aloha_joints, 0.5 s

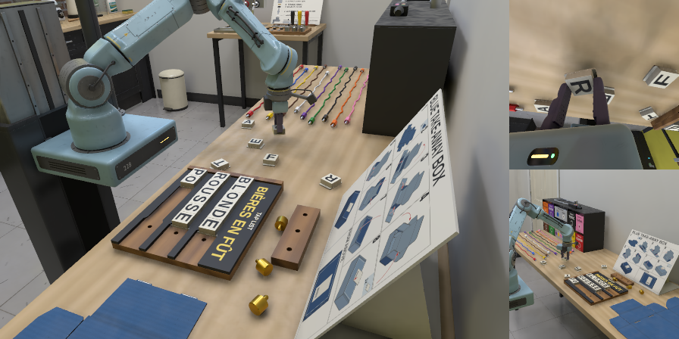R joints -57 57 -56 101 40 66 111, 549 201 51, 1 0 -100, 47 -88 0, 35. Torso joints 511. Base. Camera 868 -736 473, -34 80 -49, 93 38 -4
[-1.000, 0.991, -0.983, 1.756, 0.689, 1.145, 1.937, 0.48, 0.511, 0.000, 0.000, 0.000]

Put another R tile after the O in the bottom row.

[-0.822, 0.843, -0.951, 1.944, 0.657, 1.010, 1.508, 0.00, 0.511, 0.000, 0.000, 0.000]
